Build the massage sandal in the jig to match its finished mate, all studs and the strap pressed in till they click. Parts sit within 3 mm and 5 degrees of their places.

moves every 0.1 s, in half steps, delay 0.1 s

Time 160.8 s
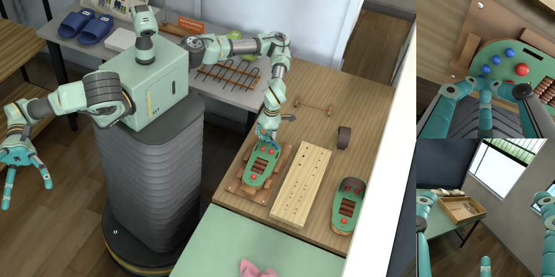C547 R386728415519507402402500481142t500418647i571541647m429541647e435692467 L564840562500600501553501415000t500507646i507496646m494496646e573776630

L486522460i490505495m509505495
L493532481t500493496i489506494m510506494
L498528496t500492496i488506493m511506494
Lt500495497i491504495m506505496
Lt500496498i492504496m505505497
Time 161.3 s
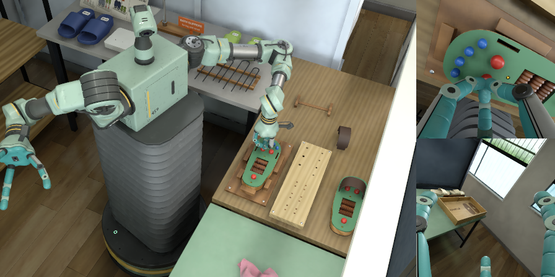C547 R385729415520507402402501480142t500418647i571541647m429541647e435692467 L562841556501600500553500415000t500507646i507496647m495496645e574778624

hold
hold
hold
L499506502
L503490499
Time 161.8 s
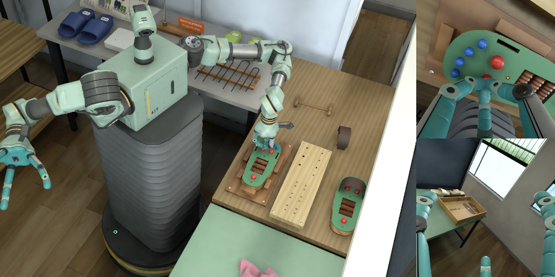C547 R385729415520507402402501481142t500418647i571541647m429541647e436692466 L562842555500600500553500415000t500507646i507496647m495495645e574778624

L524484489
L544482481
L547492478t500494497i492504495m507505496
L537506483i491505495m509505496
L520522491t500493497i490505494m510506495
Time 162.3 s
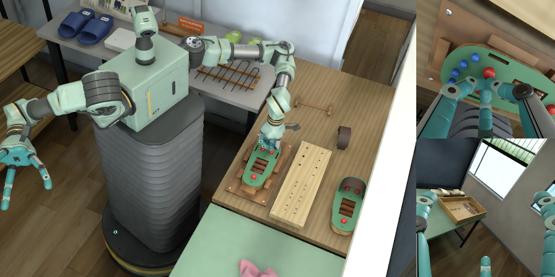C547 R386729415519507402402501481142t500418647i571541647m429541647e435692467 L569841552500600501553501415000t500508646i507497646m495497646e575777622

L508532498t500492496i489506493m511506494
L504528500t500491496i488507493m511507493
L502526501t500490495i487507492m513508492
Lt500490494i486508491m514508491
Lt500489494i485509491m515509490
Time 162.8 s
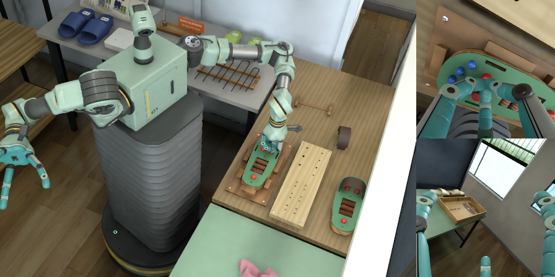C547 R385729415520507402402501480142t500418647i571541647m429541647e435692466 L570841552500600500553500415000t500507646i506496646m494496646e575778621

Lt500488493i484510490m516510489
Li483510489
L501516503t500487492i482511488m518511487
L501498503t500486492i481512487m519512487
L493484488i480512487m520512486
L480472465t500485491i479512485m520512485
